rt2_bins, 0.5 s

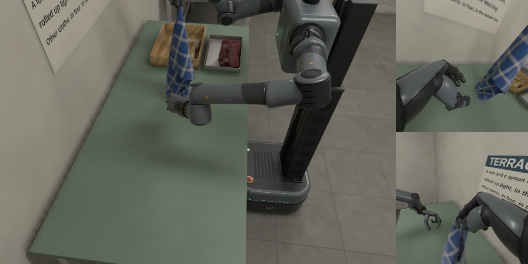R 550 43 479, -20 51 -84, 75 63 21, 0, tips 17 39 125, 24 53 125, 6 49 125, -14 43 56. L 518 277 199, -9 -78 -62, -99 15 -4, 35, tips 17 -21 123, 26 -72 124, 6 -72 125, -13 -41 67. Base. Camera 391 1151 963, 5 -68 -73, -100 -8 1

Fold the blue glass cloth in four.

0 124 126 134 124 120 176 255 128 128 128 128 128 128 128 128 128 128 128 128 126 126 132 120 131 130 163 128 128 128 128 128 128 128 128 128 128 128 128 128 128 128
